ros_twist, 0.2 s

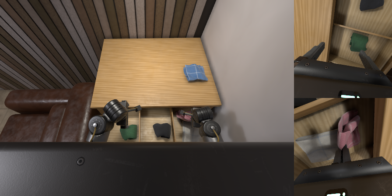R 378 -289 781, 19 -8 -98, 98 -7 20, 3. L 369 113 891, 26 -7 -96, -96 -2 -26, 110. Base. Head 0 62. Camera 115 0 1578, 47 0 -88, 0 -100 0

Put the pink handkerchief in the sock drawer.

right_twist: {linear: {x: -0.066, y: 0.000, z: -0.035}, angular: {x: 0.04, y: 0.08, z: -0.03}}
right_gripper: {position: 0.000}
left_twist: {linear: {x: 0.000, y: 0.000, z: 0.000}, angular: {x: 0.00, y: 0.00, z: 0.00}}
left_gripper: {position: 0.110}
cmd_vel: {linear: {x: 0.000, y: 0.000}, angular: {z: 0.00}}
head: {pan: 0.00, tilt: 0.00}
